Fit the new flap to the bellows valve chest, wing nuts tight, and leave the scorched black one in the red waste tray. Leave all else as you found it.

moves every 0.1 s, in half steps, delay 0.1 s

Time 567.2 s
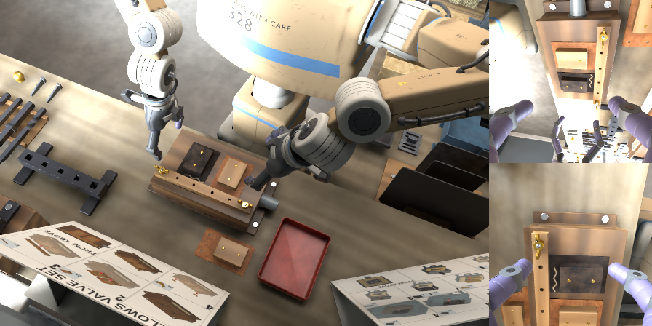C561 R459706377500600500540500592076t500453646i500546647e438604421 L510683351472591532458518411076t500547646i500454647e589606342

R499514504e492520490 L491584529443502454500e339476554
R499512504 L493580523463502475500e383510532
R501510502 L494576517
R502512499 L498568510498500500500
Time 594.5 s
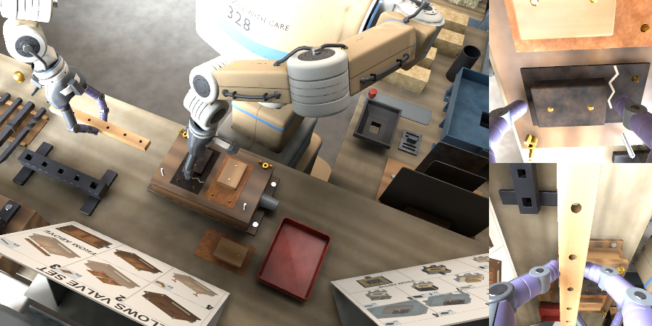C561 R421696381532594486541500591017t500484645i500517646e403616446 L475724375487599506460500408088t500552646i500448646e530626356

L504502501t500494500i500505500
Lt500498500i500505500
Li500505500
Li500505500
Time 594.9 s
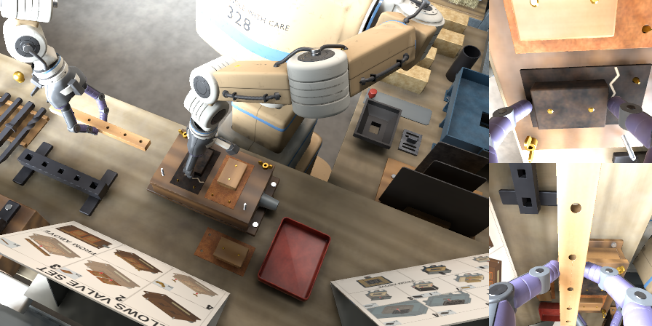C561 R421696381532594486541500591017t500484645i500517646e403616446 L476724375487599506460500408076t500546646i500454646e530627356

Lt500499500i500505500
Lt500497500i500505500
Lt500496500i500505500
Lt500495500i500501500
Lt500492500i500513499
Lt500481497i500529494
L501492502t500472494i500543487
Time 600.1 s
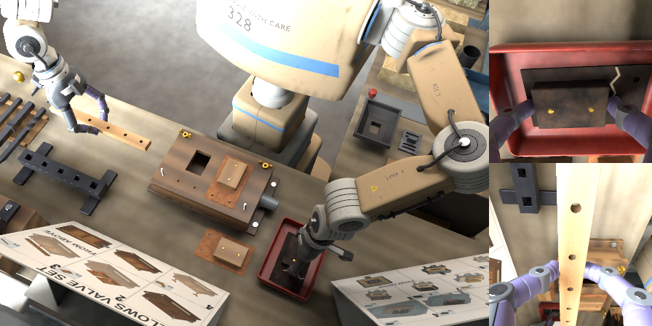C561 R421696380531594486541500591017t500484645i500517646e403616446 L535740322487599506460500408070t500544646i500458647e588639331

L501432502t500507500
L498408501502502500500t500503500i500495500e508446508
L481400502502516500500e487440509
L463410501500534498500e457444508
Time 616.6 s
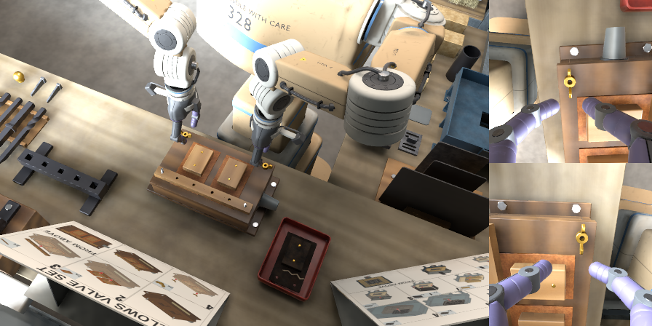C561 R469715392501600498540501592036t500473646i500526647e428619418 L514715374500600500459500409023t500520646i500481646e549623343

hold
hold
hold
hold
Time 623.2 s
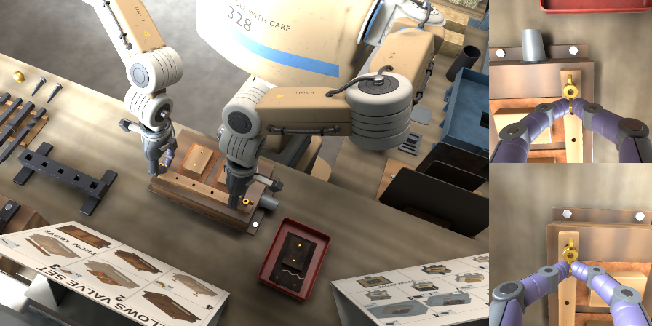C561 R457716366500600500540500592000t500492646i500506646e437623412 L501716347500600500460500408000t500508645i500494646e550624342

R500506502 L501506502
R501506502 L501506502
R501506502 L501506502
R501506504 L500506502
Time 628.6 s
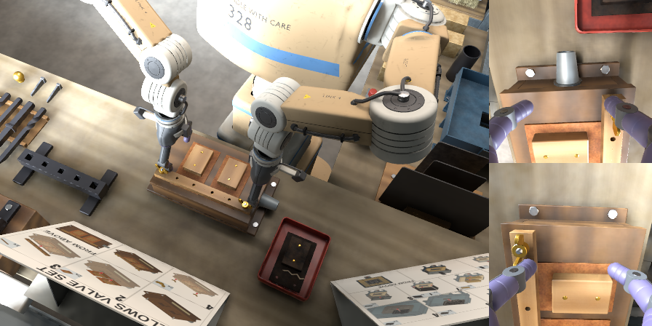C561 R463720376500600501540499592071t500458646i500546647e434623414 L513720354499600500460500409071t500542647i500454646e558627337

R455498500t500495500 L455498500t500505499
R454500520t500493500 L456498520
R464500541t500495500 L468496540t500504499
R489498545 L491496545t500501500
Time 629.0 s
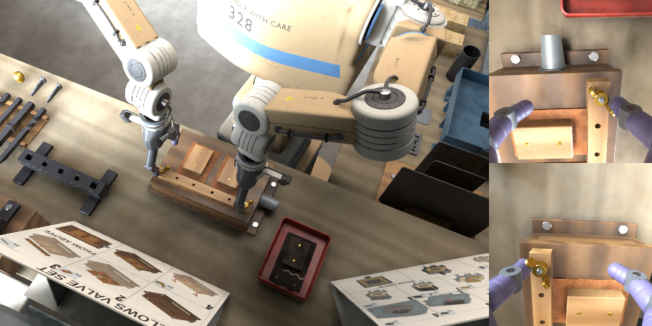C561 R455720375501600500539500592078t500452646i500546647e430623416 L505720353500600500461500408077t500548646i500454646e552627340

R517496541 L519496541
R538496523t500503500 L538498523
R547498501t500504500 L547498501t500495500e531492489
R543498482t500505500 L543500482t500494500e536496486
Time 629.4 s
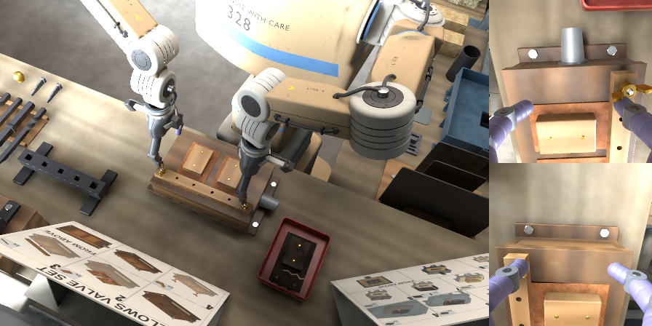C561 R458720382500600500540500592080t500450646i500546647e427622418 L508720360498600500459499409080t500551646i500454646e552627340

R531496464t500505500 L532500462e534504486
R510498459 L510500459t500499501e516502494
R482500465 L484498465
R463500483t500496500 L463498483t500503501
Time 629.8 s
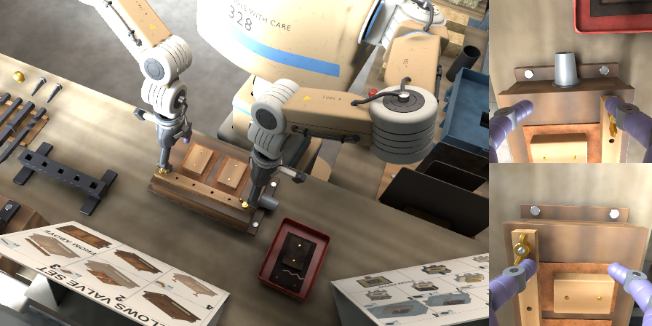C561 R463720375500600501540499592071t500459646i500546647e434623414 L513720353499600500460500409071t500542646i500454646e558627337

R453498505t500494500 L453498505t500505500
R455498526t500493500 L459498525t500505500
R469500542t500496500e466492521 L474496541t500503499
R488498540e482488514 L488496540
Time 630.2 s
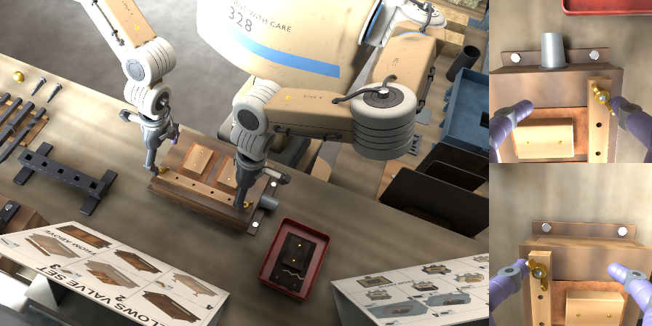C561 R455720376501600500539500592078t500451646i500546647e429623416 L505720354500600500461500408078t500549646i500454646e551627340

Re495494505
Rt500503500 L504498509t500497500
R503498503t500504500 Lt500495500
Rt500505500
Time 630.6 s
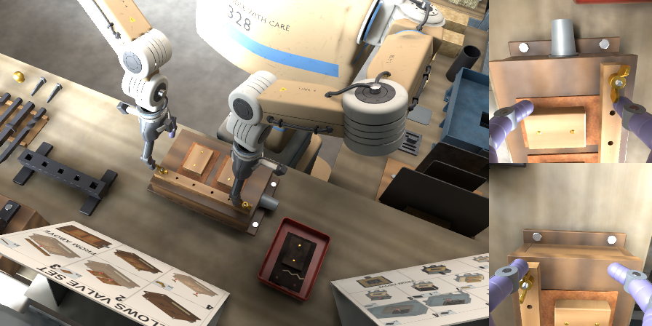C561 R454720380500600500540500592080t500449646i500546647e426621418 L504720358500600500460500408080t500551646i500454646e549627341

Rt500505500 Lt500494501
Rt500506500 Lt500494501
Rt500506500
Lt500495500
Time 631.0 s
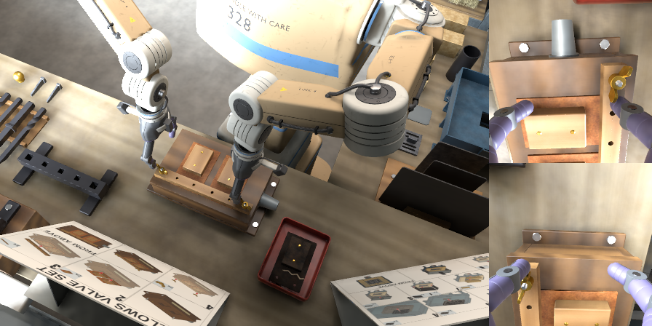C561 R454720380500600500540500592077t500452646i500546647e426622418 L504720358500600500460500408077t500548646i500454646e549627341

Rt500505500 Lt500495500
hold
hold
R501486502t500509500i500492500 L501486502t500499500i500509501
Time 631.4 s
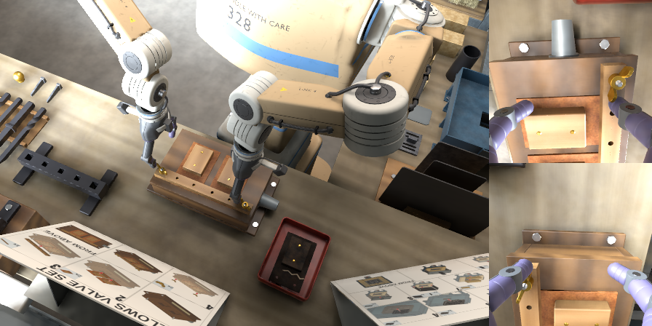C561 R454720380500600500540500592075t500454646i500546647e426622418 L504720358500600500460500408076t500547646i500454646e549627341

R500474502500494500500t500511500i500488500 L501476502500496500500t500501500i500513501
R500470502500472500500t500512500i500488500 L503474503500472500500i500512500
R500476500500448500500t500512500i500488500 L502476499500446498500i500512500e501478506
R501486486500424500500t500512500i500488500 L501484486500422498500i500512500e501484504
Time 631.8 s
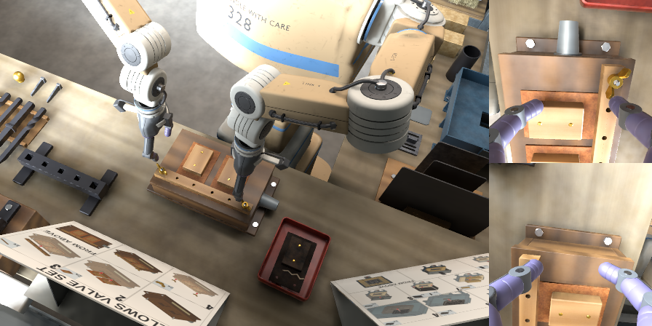C561 R453716380500600500527500596053t500466646i500535647e426619419 L504716358500600500473500404065t500547646i500466647e550625341

R503494472500408500500t500501500i500497500 L500492473500404500500t500495500i500505499e507504496
R503498462498402500500t500506499i500489498 L503498462500396500500i500504500e509502496
R503498460498400500500t500501500i500498500 L502498457498396500500t500488500i500504500e509500496
R502498467498400500500t500509498i500489497e530504485 L502498467498396500500t500488500e506510493
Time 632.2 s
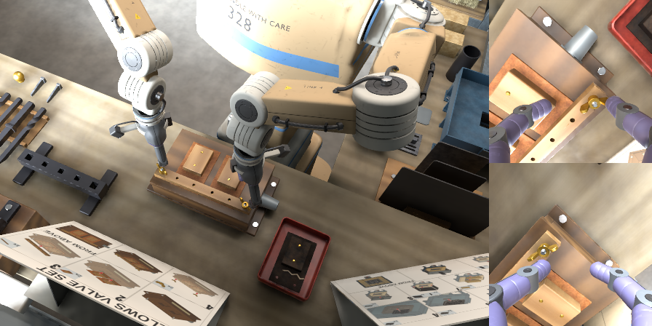C561 R454715373500600500460500592035t500473646i500525646e432616418 L504715351500600500543500410053t500543646i500474646e552623341

R501498478498398500500t500502501i500499501e517510488 L503498480500396500500t500488500e503504497
R501500486498400500500t500505499i500492498e511512490 L501498486500398502500t500487500e502502499
R502500490500400500500t500499501i500501501e511512490 L499500487498396501500t500496499i500507498e500506498
R502500492500402500500t500498500i500502501e506514491 L500502492498398500500t500491497i500515495e498504500
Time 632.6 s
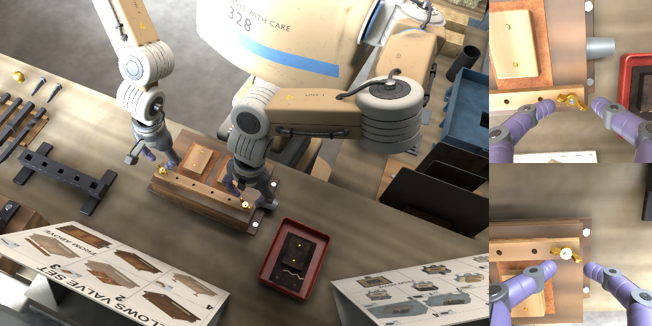C561 R454715368500600500408500538024t500479645i500519645e437617415 L504715346500600500594500467034t500528646i500477647e553624340

R499502494498404500500e501514494 L501502496500400500500t500497500i500499500e496506499
R500508500498416500500 L500508500500414500500
R500514502500434500500 L501514502500432500500
R501518502500464500500 L501516502500462500500
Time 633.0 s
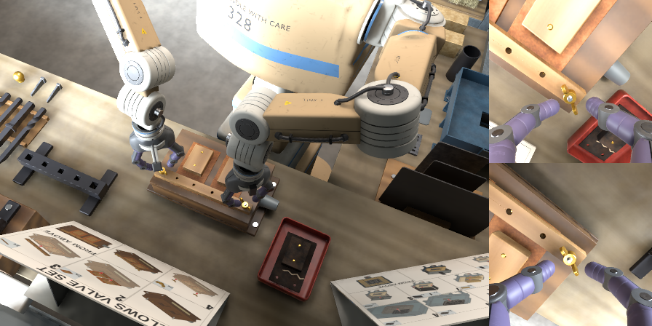C561 R454717367500600500404500473030t500476646i500522647e438618414 L504717345500600500594500535028t500524646i500480646e553626340

R501516502 L501516502
R499510504 L501510502
hold
hold
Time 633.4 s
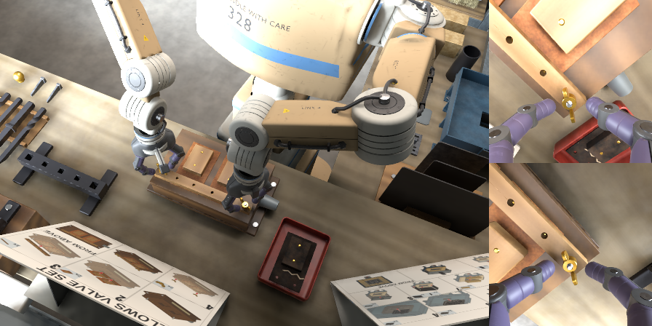C561 R454720367500600500407500463030t500476646i500522647e439620413 L504720345500600500589500545030t500524646i500477646e553629339

hold
hold
hold
R501496502
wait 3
R500498502500542500500t500504500i500495500 L499498504498542500500t500494500i500505500
R500500502498584500500 L497498503498586500500
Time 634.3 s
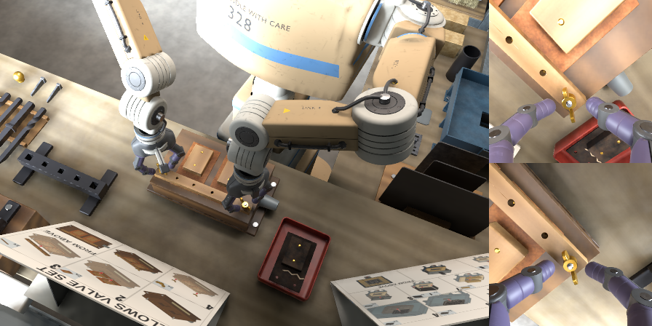C561 R454720367500600500407500463030t500476646i500522647e439620413 L504720345500600500589500545030t500524646i500477646e553629339

R500500502498606500500t500504500 L497498503500606500500e492480508
R501498504500608500500t500501500i500498499 L500496502500608500500t500495498i500507498
R501498504502610500500t500506499i500490497 L501496502500610500500t500500499i500501500
R501498502500610500500t500503499i500494498 L501498502500610500500t500501500
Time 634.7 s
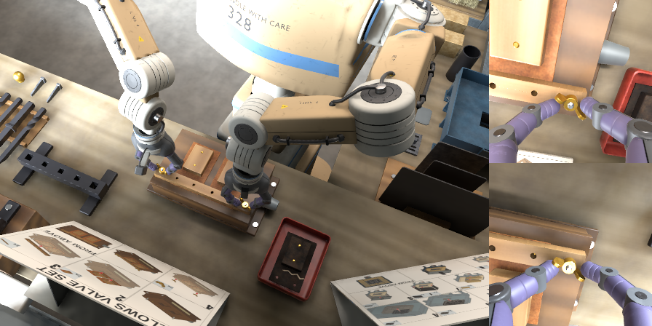C561 R454720367501600500406501534022t500480646i500518647e435624413 L504720345500600499597500474018t500517646i500483646e551625340

R501498502500610500500t500509497i500486495 L501498502500610500500e491478512
R500498502500610500500t500512496i500482493 L501496502500610500500
R499498504502610500500t500506498i500491497 L501496502500610500500
R501496504502610500500t500502499i500498499e501516496 L501498502500610500500
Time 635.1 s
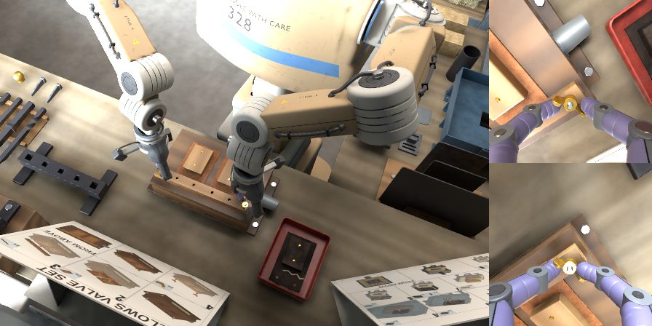C561 R454720367501600499462501592013t500483645i500512645e432630413 L504720345500600500546500411020t500519646i500482646e551621342

R501496502500608502500i500499500e507498497 L501498502500608500500
R500498502500604502500t500502500i500499500 L501496502498604500500t500499500e493498504
R499496504500598500500i500499500e502502499 L501496502498598500500
R499498504500588500500 L500498502500588498500t500498500i500501500e496508499
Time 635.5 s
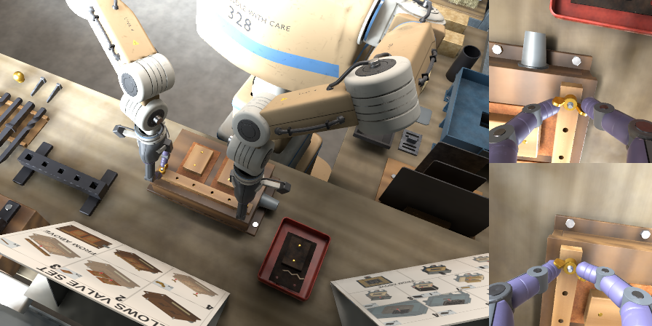C561 R454720367500600500539500592015t500482645i500514645e432631412 L504720345500600499468499405021t500519646i500482647e550618344

R499498504500580500500e502502499 L501498502500580498500
R499498504500572500500i500499499 L501498502500572500500i500502500
R499498504500564500500t500502500i500499500e504502499 L501498502500564500500e499506498
R501498504500558500500t500501500i500499500e504496499 L501498502500558500500t500497499
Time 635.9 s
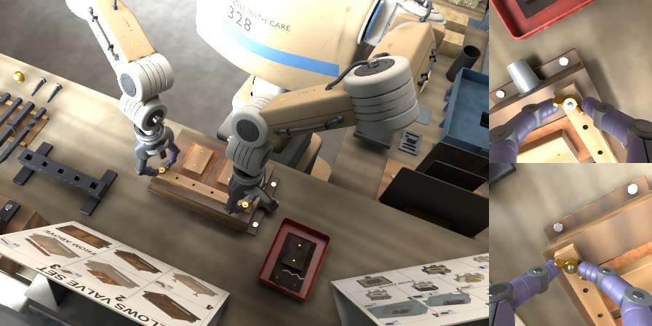C561 R454720367500600500583500555016t500482646i500515646e432631412 L504720345500600500421500438022t500519647i500481647e549618344

R501498504500544500500i500499500 L501498502500542500500i500503499
R501498504500528500500i500500501 L501498502498528500500
R499498504500522500500 L501498502498522500500i500504499
R500498502500522500500 L501498502500522500500
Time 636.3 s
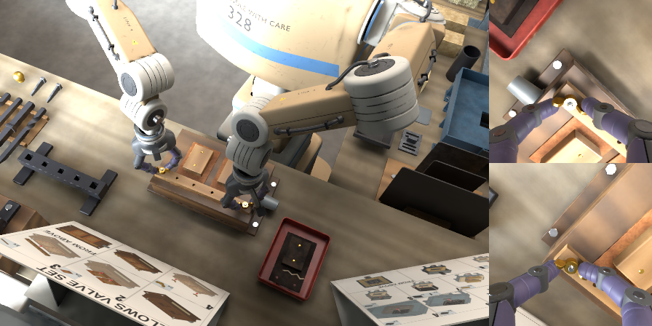C561 R454720367500600500596500528017t500482646i500515646e432631412 L504720345500600500407500464022t500519647i500481647e549618344

R501498502500522500500 L501498502500522500500t500496499
R501500502500522500500 L501498502500522500500i500505499
R501500502500522500500 L501498502500522500500
R501500502500522500500e504498499 L501498502500522500500t500495498e501508496
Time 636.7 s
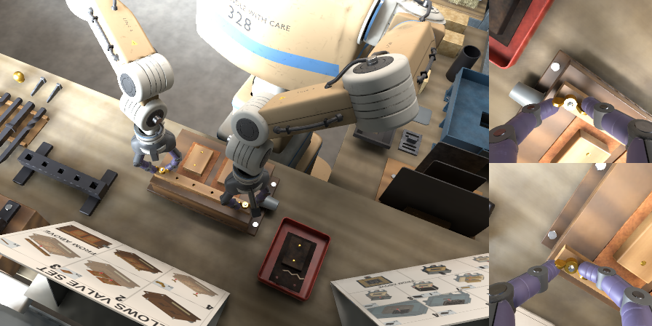C561 R454720367500600500599500515018t500481646i500516647e432631412 L504720345500600500403500477022t500519647i500481647e549617345

R501498502500498500500e502502499 L501498502500498500500i500506498e498504500
Ri500500499
Lt500495498i500506498
Lt500495498
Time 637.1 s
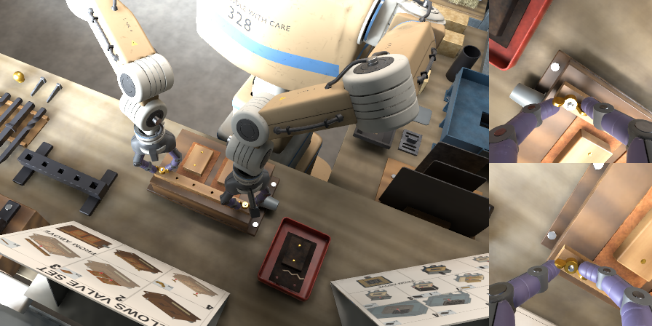C561 R454720367500600500599500514018t500482646i500516647e432632412 L504720345500600500403500478021t500519646i500482647e549617345

Li500506498
R501496502500500500500 L501496502500500500500t500501498i500500498
R501496502500488500500t500496500i500505501 L501496502500488500500t500515499i500485499
R501488504500480500500t500486500i500514501e506480501 L501488502500480500500t500521499i500479499
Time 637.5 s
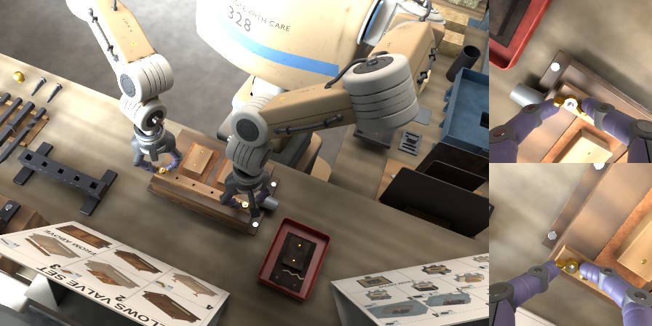C561 R454720367500600500599500516018t500482646i500517646e432632412 L504720345500600500403500476022t500520645i500481646e549617345

R499450512500496500500t500481500i500520501e502454511 L507452506500496500500t500522499i500478499
R499416522500512500500t500484500i500517500e493434523 L516420512500512500500t500509500i500489500
R496416542500484500500e481430535 L531418526500488500500t500501501i500497500
R493430562500446500500e471436543 L549428536500452500500i500501501
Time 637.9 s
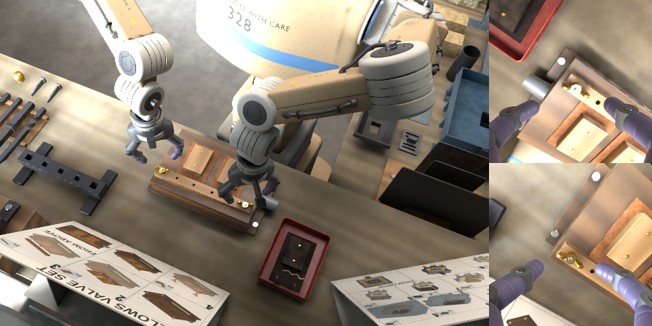C561 R454708370500600500598500520055t500464646i500535647e432622415 L506709346500600500404500472064t500541645i500460646e553611346

R490446576502426500500e461446550 L563442546500432500500t500498501
R490454584502420500500e458454556 L570452550500426498500
R490460584502424499500e462460557 L568460549502430499500
R490464576502430499500 L563464546502436499500
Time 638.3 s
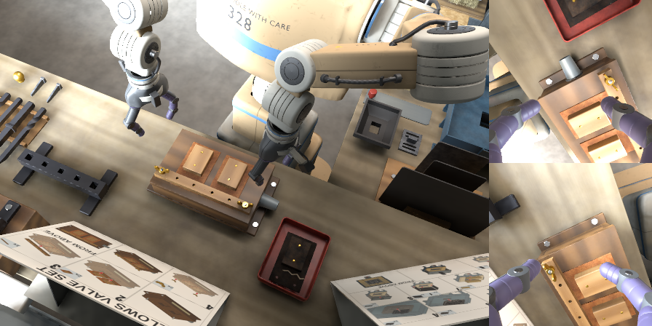C561 R452697386499600499574501568059t500462646i500538647e423609427 L520697356499600499428499430061t500539646i500462646e567603346

R493470564502442500500 L552470539500446498500
R494476550502454500500 L540476530500458498500
R495486530502474500500 L524486518502474499500
R499494512
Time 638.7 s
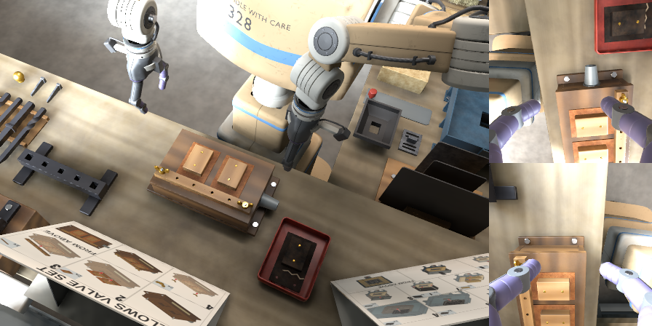C561 R450691398500600499542501591059t500462646i500538647e417603437 L530691363499600499458499409060t500539646i500462647e577599347

L501498502
hold
hold
R501498502
R501498502500498500500
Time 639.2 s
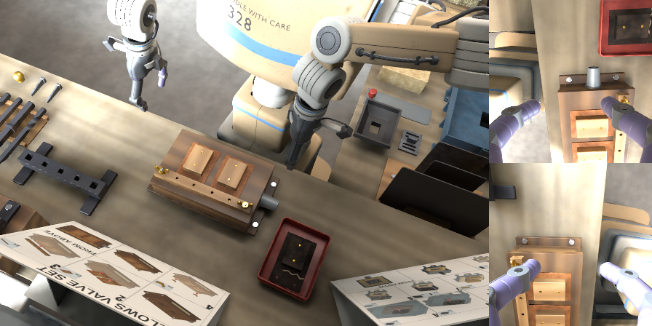C561 R450691399500600500541500591059t500462646i500538647e417603438 L530691363500600500459500409060t500539646i500462647e578599347

R502498500
hold
R501498502
L501498504
hold
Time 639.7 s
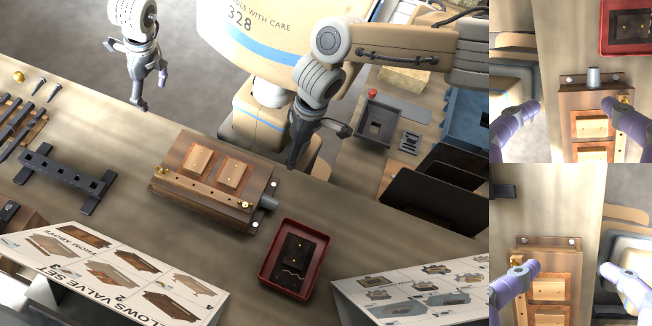C561 R450691398500600500540500591059t500462646i500538647e417603438 L530691363500600500459500409060t500539646i500462647e578599347

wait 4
L501496502
hold
hold
hold
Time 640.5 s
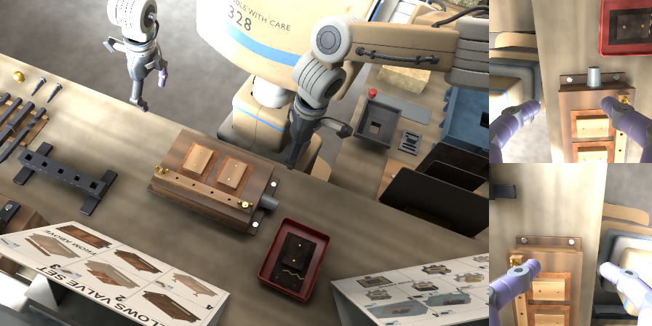C561 R450691398500600500540500591059t500462646i500538647e417603438 L530691363500600500459500409060t500539646i500462647e578599347

hold
hold
hold
hold
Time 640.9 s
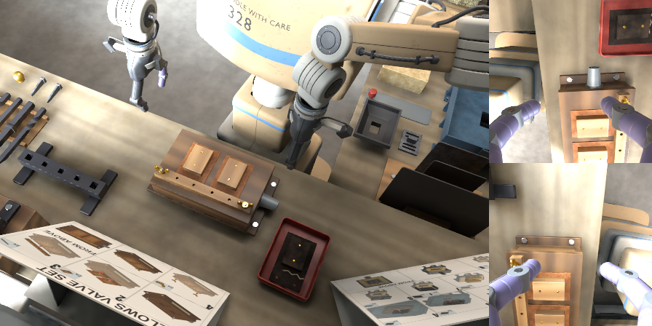C561 R450691398500600500540500591059t500462646i500538647e417603438 L530691363500600500459500409060t500539646i500462647e578599347

done
